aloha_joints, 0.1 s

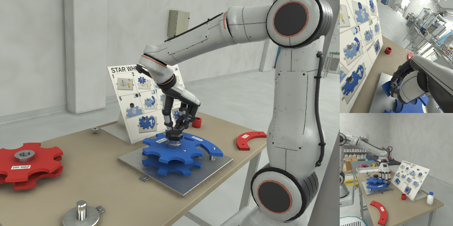R joints -3 3 113 -64 89 88, 514 -111 76, 2 0 -100, -13 -99 0, 17, tips 21 45 177, 34 84 178, 9 82 177, -14 57 86, -30 57 78. Torso joints 384. Base. Camera -102 565 447, 66 -68 -33, -69 -71 10
[-0.055, 0.045, 1.965, -1.124, 1.560, 1.541, 0.12, 0.021, 0.045, 0.177, 0.034, 0.084, 0.178, 0.009, 0.082, 0.177, -0.014, 0.057, 0.086, -0.030, 0.057, 0.078, 0.384, 0.000, 0.000, 0.000]

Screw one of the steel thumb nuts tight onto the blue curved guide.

[-0.055, 0.075, 1.933, -1.132, 1.613, 1.547, 0.01, 0.024, 0.073, 0.167, 0.031, 0.069, 0.173, 0.008, 0.072, 0.172, -0.014, 0.058, 0.083, -0.030, 0.058, 0.076, 0.384, 0.000, 0.000, 0.000]
